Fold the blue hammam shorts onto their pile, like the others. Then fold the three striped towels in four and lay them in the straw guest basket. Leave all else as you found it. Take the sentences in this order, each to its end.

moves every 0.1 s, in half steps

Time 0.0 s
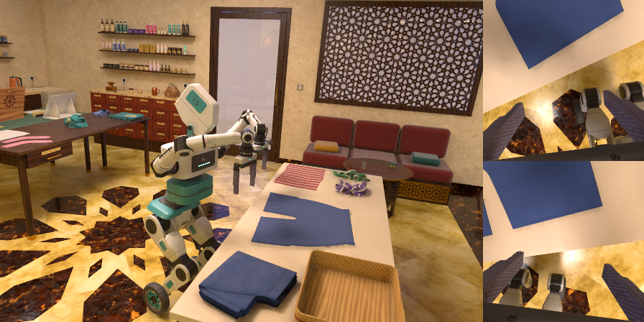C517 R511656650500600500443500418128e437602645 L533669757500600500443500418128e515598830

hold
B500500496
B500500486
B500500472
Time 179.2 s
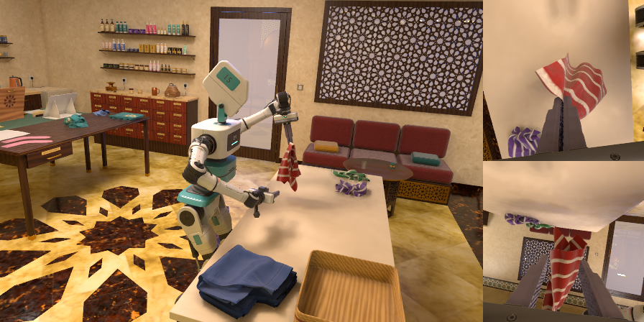C517 R551669682547518586412500548051e455622608 L576617735525596491408526530003e559578811

hold
hold
R506500505502498499485
R515498511503498498500
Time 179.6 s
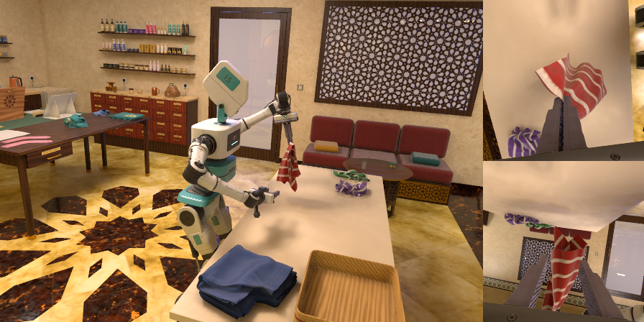C517 R551669683547517587412500547051e456622608 L576617735525596491408526530003e559578811

R528496519504496499500e540506504
R538494527506494498500e553504506
R546494534507494495500
R548494540507494495500
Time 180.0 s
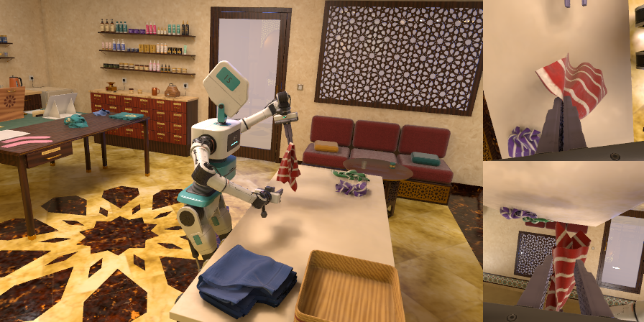C517 R558669687544514589410500544036e467624609 L576617735525596492408526530003e559578811

R544494542508494497500
R541494544508494497500
R538494547508494497500
R532494549508494497500
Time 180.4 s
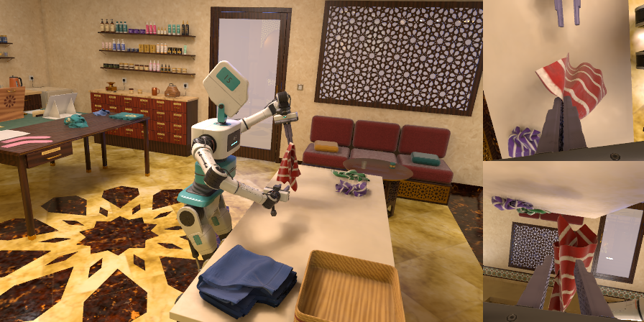C517 R568667698538506592408500539036e479628614 L576617735525596492408526530003e559578811

R529496551506496498500e542514522
R527498552e539510521
R525498553e537508521
R524498554e535510522
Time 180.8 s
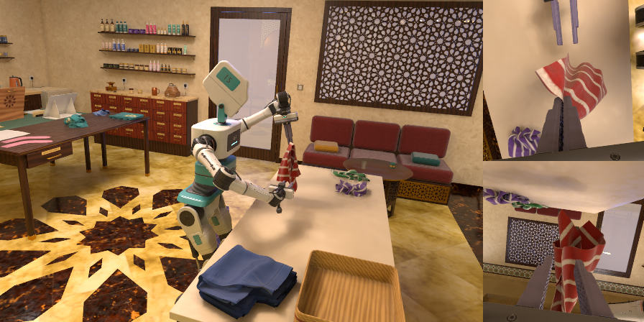C517 R574666708536503593407500536036e488631618 L576617735525596492408526530003e559578811

R521500554e532508521
R519500548
R513500535
R508498521
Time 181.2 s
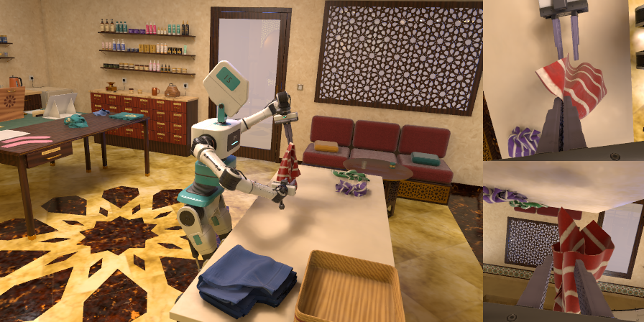C517 R578666719537504593407500537036e494633623 L576617735525596491408526530003e559578811

R502500510
hold
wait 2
R499500498500500500493
hold
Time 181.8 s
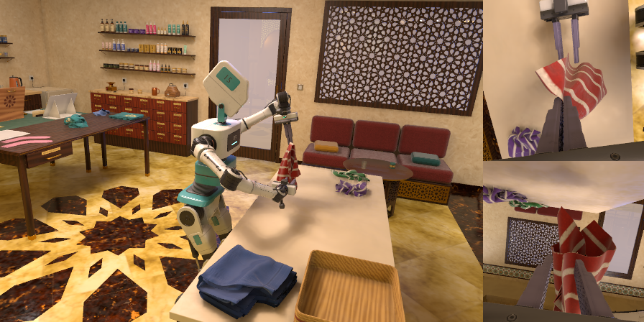C517 R579666721537504593407500537036e495633623 L576617735525596491408526530003e559578811

hold
R500500500500500500493
hold
R500500500500500500493
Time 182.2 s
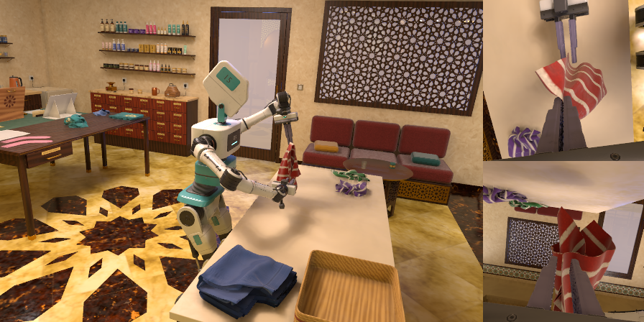C517 R579666721537504593407500537021e495633623 L576617735525596491408526530003e559578811

hold
R500500500500500500495
hold
R500500500500500500497
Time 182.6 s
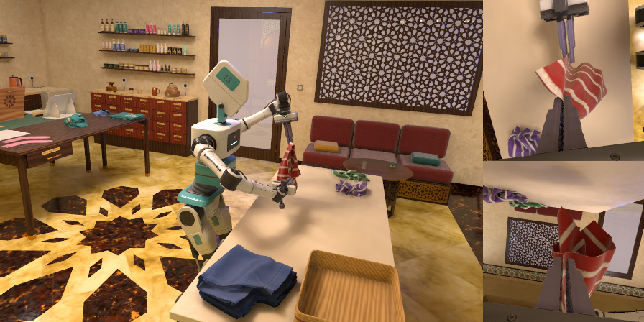C517 R579666721537504593407500537008e495633623 L576617735525596491408526530003e559578811

hold
R500500500500500500497
hold
hold
R500500500500500500504
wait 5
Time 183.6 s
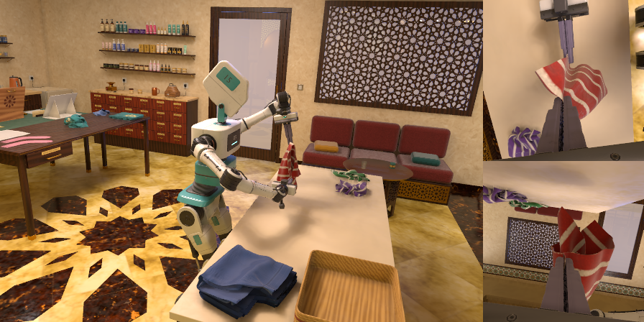C517 R579666721537504593407500537002e495633623 L576617735525596491408526530003e559578811

R498496494497498500500
R495492486494498502500
R489484474486500505500
R482476461480500507500
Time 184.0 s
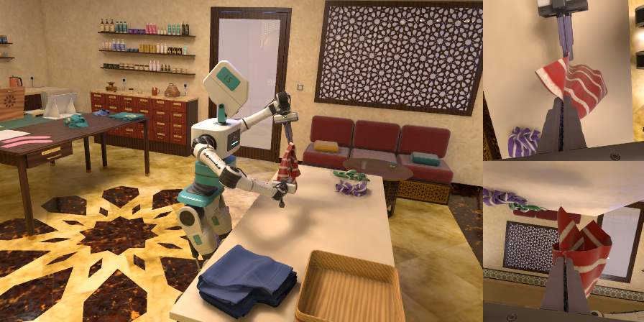C517 R578665718536509593407500537002e493628621 L576617735525596491408526530003e559578811

R479468449474498508500
R476462446471498511500
R476458448468498513500e473386490
R478458455468498513500e477386502
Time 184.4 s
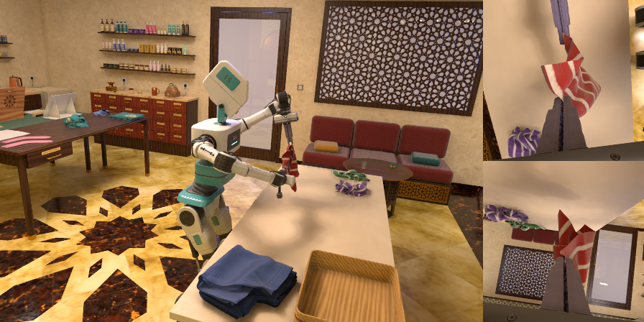C517 R573657706534531589407500536002e487608616 L576617735525597491408526530003e559578811

R482456461468498510500e477398509
R483452465467498506500e474416511
R484450470466500504500e471430511
R484450470466502504500e472440512
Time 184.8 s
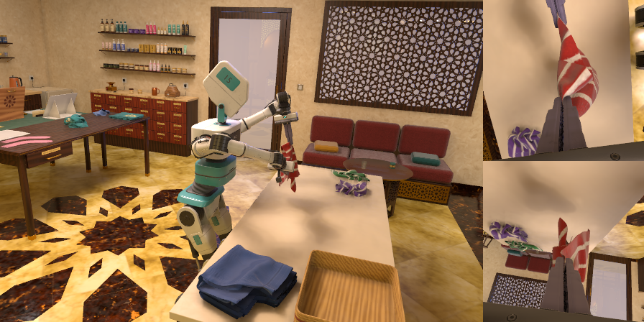C517 R569648699532551580406503535002e481589618 L576617735525597491408526530003e559578811

R485448472466500504500e476444515
R486446473466500504500e482452515
R487444475466502504500e485456518
R487444478466502504500e487452524
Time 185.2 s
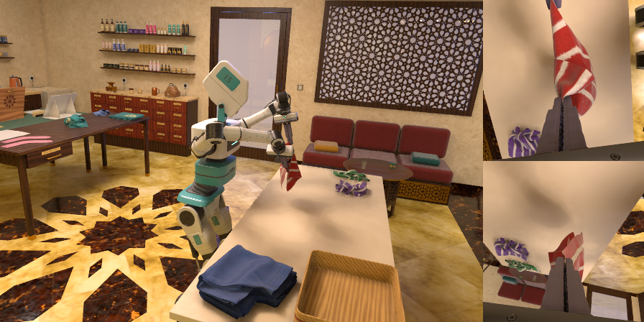C517 R565634692531572562407510535002e476578621 L576617735525596491408526530003e559578811

R486442480468500503500e490444534
R488440484468500503500e492440540
R491446487471502504500e498454536
R491454491477500502500e504472527
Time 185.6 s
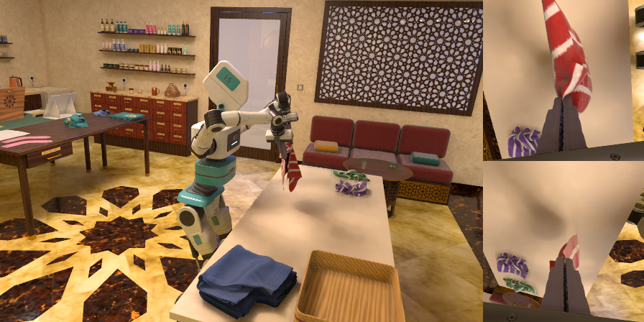C517 R562622689529586543407515533002e475566629 L576617735525596491408526530003e559578811

R495468496484500502500e503482518
R498480497490500500500
hold
R500498500
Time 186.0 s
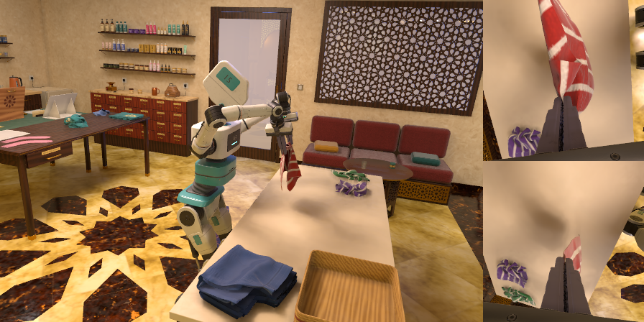C517 R562617688529589535407518531002e475563632 L576617735525596491408526530003e559578811

R500500500500500500500
hold
hold
hold
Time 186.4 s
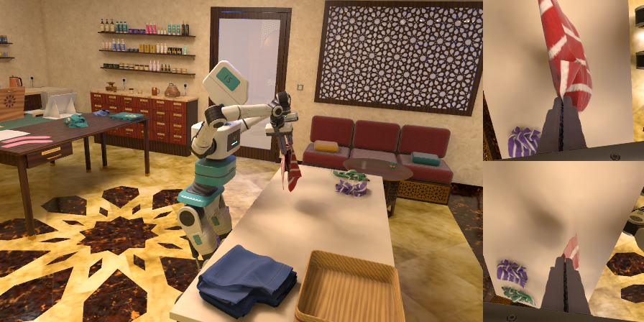C517 R562617688529589535407518531002e475563632 L576617735525596491408526530003e559578811

hold
hold
hold
hold
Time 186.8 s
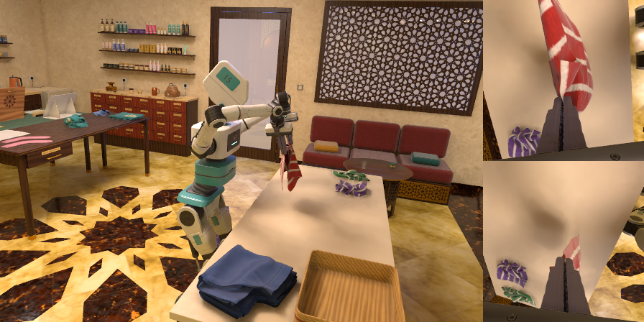C517 R562617688529589535407518531002e475563632 L576617735525596491408526530003e559578811

hold
hold
hold
hold
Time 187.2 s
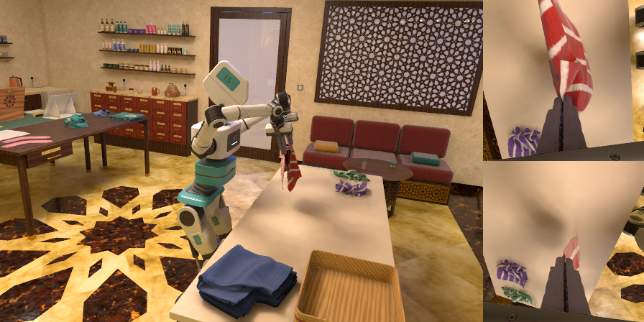C517 R562617688529589535407518531002e475563632 L576617735525596491408526530003e559578811

hold
hold
hold
hold
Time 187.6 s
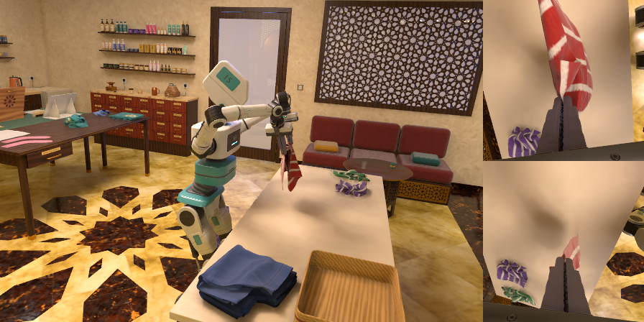C517 R562617688529589535407518531002e475563632 L576617735525596491408526530003e559578811

hold
hold
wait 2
L500500500500500500538
hold
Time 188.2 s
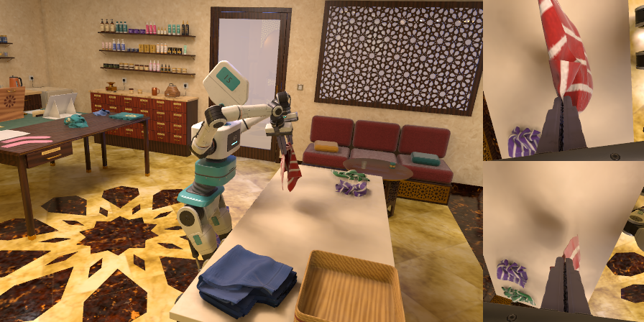C517 R562617688529589535407518531002e475563632 L576617735525596491408526530003e559578811

hold
hold
hold
hold
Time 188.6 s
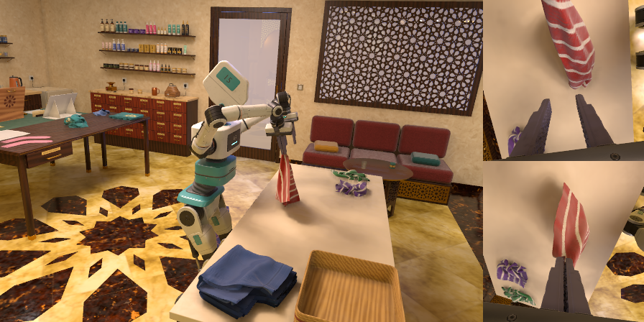C517 R562617688529589535407518531002e475563632 L576617735525596491408526530041e559578811

hold
hold
hold
L500500503
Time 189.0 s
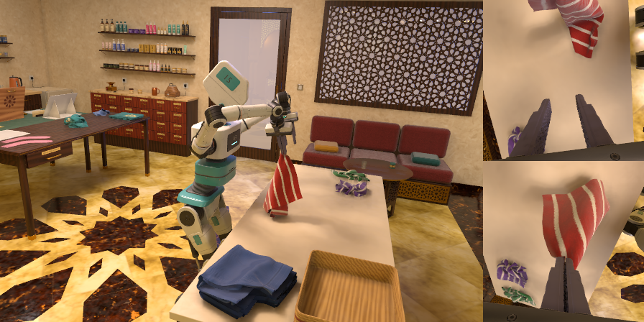C517 R562617688529589535407518531002e475563632 L576617735525596491408526530041e559578811

R501496502 L500498507497502502500
R500492503502500499500 L502496513493502505500
R500490503503498498500 L504494519490502507500
R500486503505498497500 L503494525487504509500
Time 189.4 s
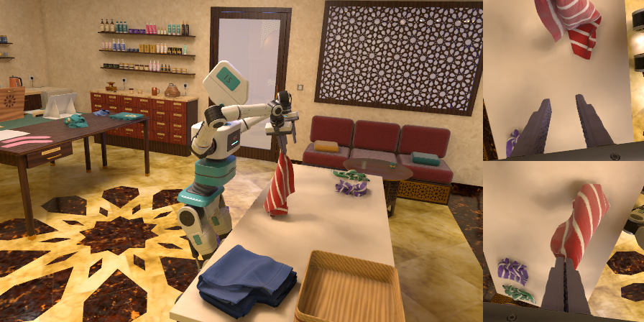C517 R562616688529589536407518531002e475564631 L576616737523597488408525530041e559580816

R500482503507498495500 L505494531485504510500
R499476506507498493500 L505494535481504511500
R497472507507498493500 L505496538479506512500
R497468507508498494500 L505496538478506513500
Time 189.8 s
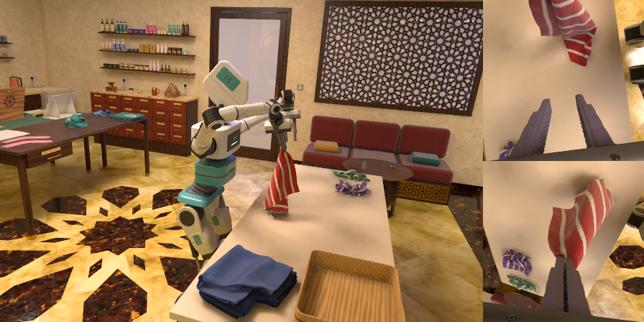C517 R561611689533585541407521531002e472565629 L578615745513595473407521531041e558586828

R500466507508498494500 L505498535476506515500
R502466506508498494500 L506504533474502516500
R502464506508498494500 L505512531473500517500
R501464504508498494500 L503526532473500517500e469546564
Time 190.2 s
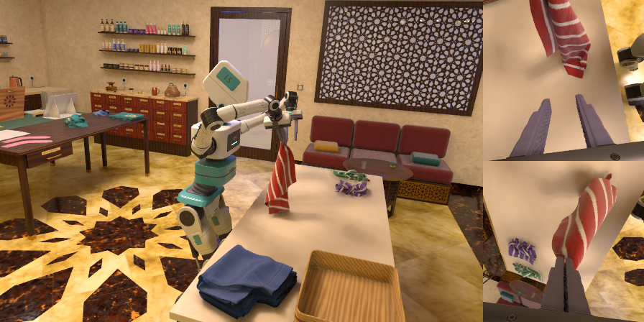C517 R562603691536581547408523531002e471566628 L579616752501589455406516529041e554596841

R500462507507498493500 L503540532473500517500
R500460507509498491500e491496501 L505552531473498517500
R502458506510496493500 L505560528473498517500
R502456506513496494500 L504564527471498518500
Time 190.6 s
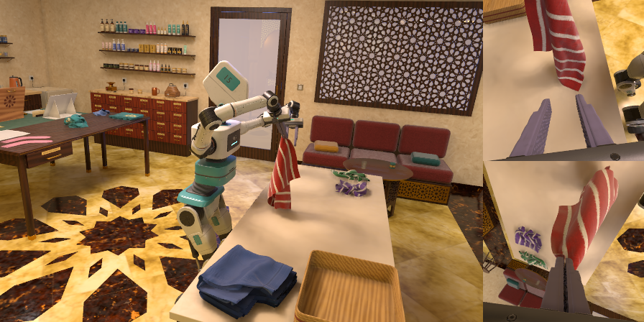C517 R562596692539577551408526531002e470565628 L580625758492579439404510526041e546608855

R503456508513496494500 L502566520471498518500
R503452508514496492500 L500562514473498517500
R503450508514494492500 L499558508473498517500
R503448508516494491500 L498552501472498512500
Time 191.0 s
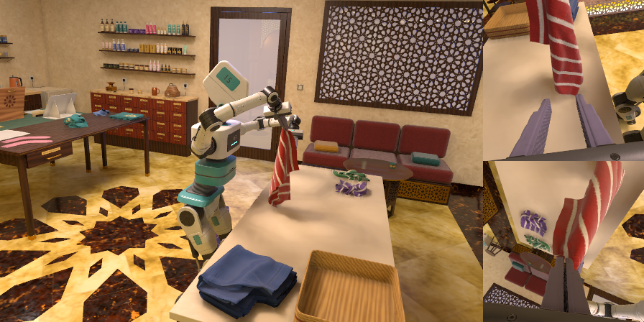C517 R562584694541568561409528530002e470567627 L580640762482560422403501523041e537615863

R502446510516494491500 L498548497473498507500
R501444509513496491500e502496503 L497546495475496506500
R501444509513496491500e501494504 L497546492475496506500
R504442509514496492500e506496505 L498544490473496504500
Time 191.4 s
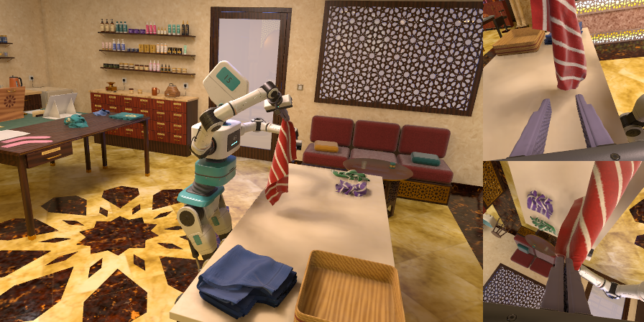C517 R563572696543558569410531530002e471567627 L579650761481542411402500521041e532619866

R504442509514494492500 L496542488475496503500
R503452508511496495500 L496534488482496503500
R502464506509498496500 L498524490487496502500
R501470504507498495500 L498518490488498501500
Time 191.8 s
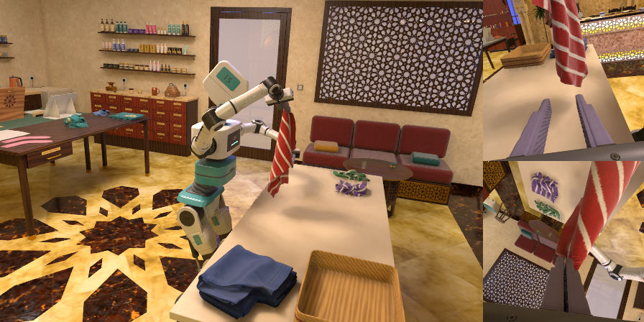C517 R563562697542551575410532530002e473566628 L579657759483529406402501518041e531621866

R502472503507498495500 L496518491490500502500e499530496
R502468503507498495500 L495522489488498504500e495544496
R502458506509496496500 L494530485483496504500e491560494
R502456506509496496500 L495530482482496503500e495560489
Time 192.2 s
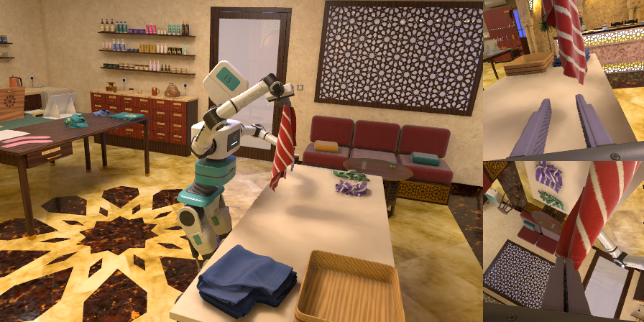C517 R564554698543545579410533530002e475566630 L578663756484518403401500516041e531630865

R503464505508498494500 L496524483485498503500e492554489
R501472504507498495500 L496516488490498502500e491540491
R500482503 L497512492494498502500e494524495
R501490502502500499500 L499506496e498512497
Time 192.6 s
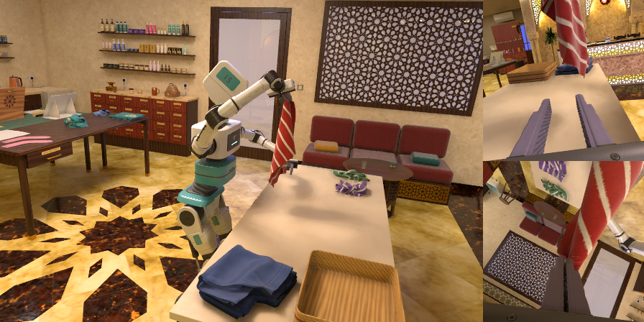C517 R564548699542540581411534529002e476565631 L577667753485509402401500515041e529639863

L499502498
L497500500500500500500
L500500500
hold
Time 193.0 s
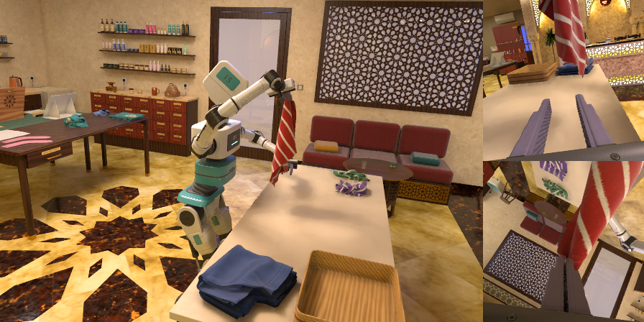C517 R564547699543540581411534530002e476565631 L577667753485509401401500515041e529640863

hold
hold
hold
hold
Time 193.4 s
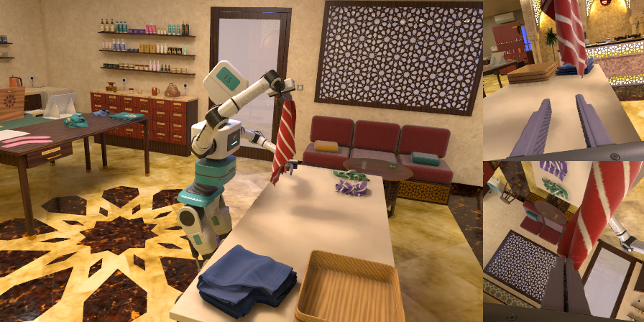C517 R564547699543540581411534530002e476565631 L577667753485509401401500515041e529640863

hold
hold
hold
hold
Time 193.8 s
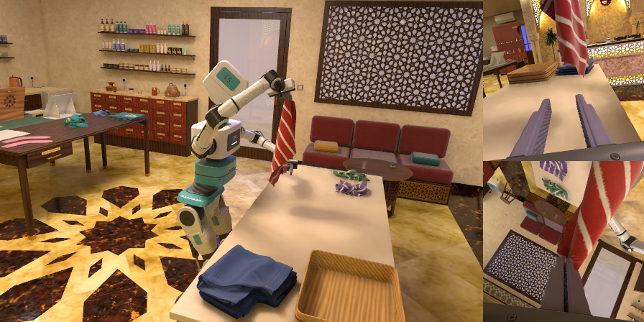C517 R564547699543540581411534530002e476565631 L577667753485509401401500515041e529640863

hold
hold
hold
hold
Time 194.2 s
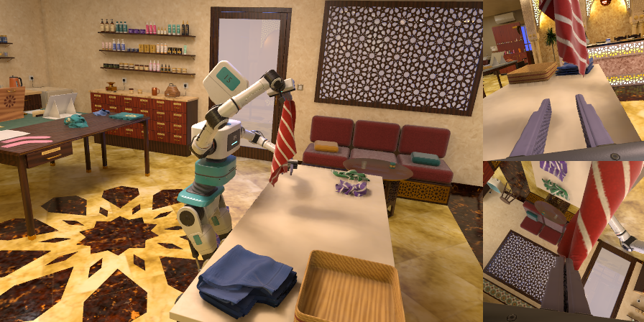C517 R564547699543540581411534530002e476565631 L577667753485509401401500515041e529640863

hold
hold
hold
hold
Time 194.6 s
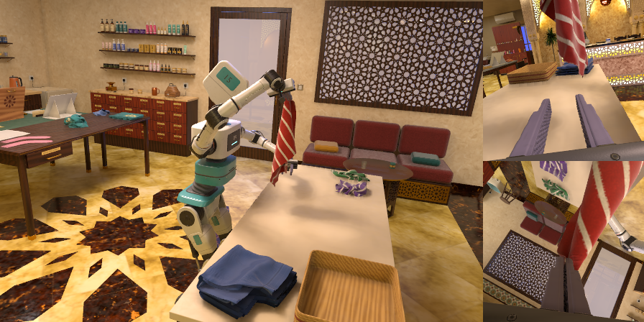C517 R564547699543540581411534530002e476565631 L577667753485509401401500515041e529640863

hold
hold
hold
hold
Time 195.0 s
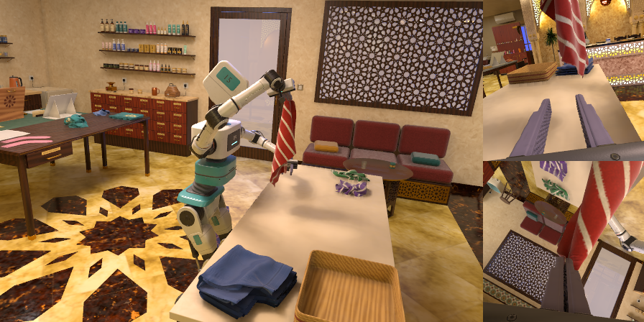C517 R564547699543540581411534530002e476565631 L577667753485509401401500515041e529640863

hold
hold
hold
hold
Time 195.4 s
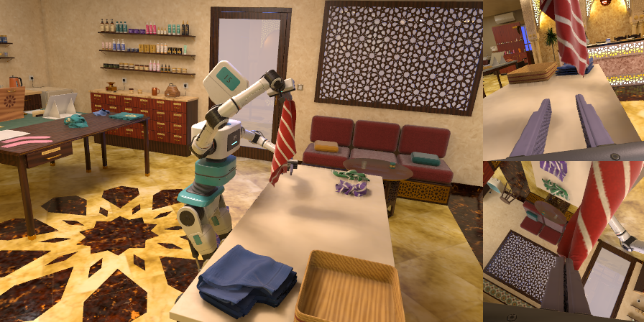C517 R564547699543540581411534530002e476565631 L577667753485509401401500515041e529640863

hold
hold
hold
hold
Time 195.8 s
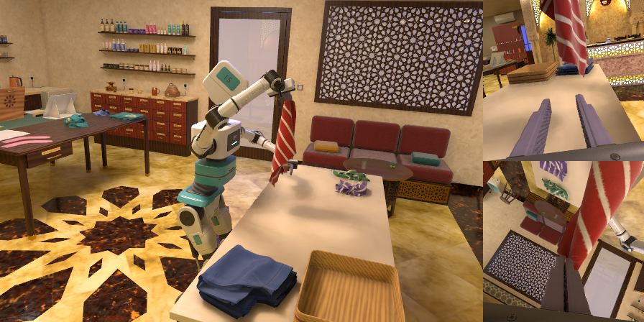C517 R564547699543540581411534530002e476565631 L577667753485509401401500515041e529640863

hold
hold
hold
hold
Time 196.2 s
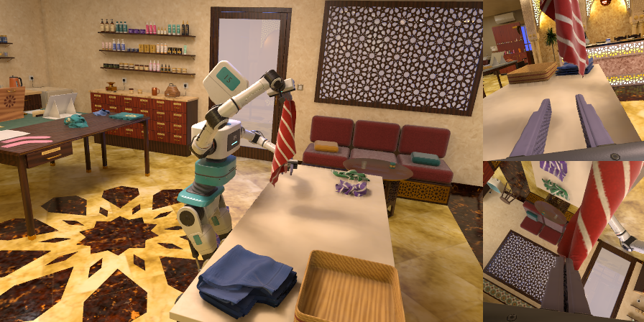C517 R564547699543540581411534530002e476565631 L577667753485509401401500515041e529640863

hold
hold
hold
hold
hold
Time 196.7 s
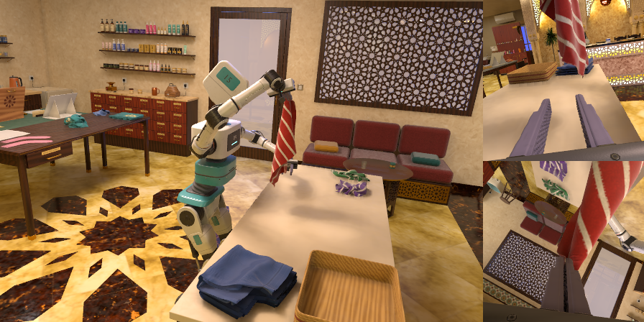C517 R564547699543540581411534530002e476565631 L577667753485509401401500515041e529640863

hold
hold
hold
hold
